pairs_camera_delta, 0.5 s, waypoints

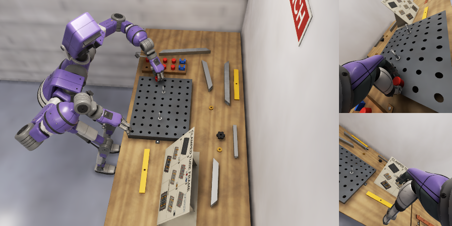R -242 67 1375, 2 57 82, 100 6 -7, 96, tips 15 -12 123, 21 106 124, 4 106 125, -13 107 122. L -78 -230 1941, 3 57 82, -63 -63 45, 25, tips 15 -26 124, 24 -66 126, 6 -66 125, -10 -43 56. Base. Camera 1529, -2 -57 -82

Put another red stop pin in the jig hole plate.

R: position x=+0 y=+0 z=+0 | L: position x=-17 y=-60 z=-13 grip=+23 thumb thumb_x=+0 thumb_y=+10 thumb_z=+0 index index_x=+0 index_y=-13 index_z=-1 middle middle_x=+0 middle_y=-13 middle_z=+0 ring ring_x=+0 ring_y=+1 ring_z=+7 | base forward=+0 left=+0 turn_left=+0.0
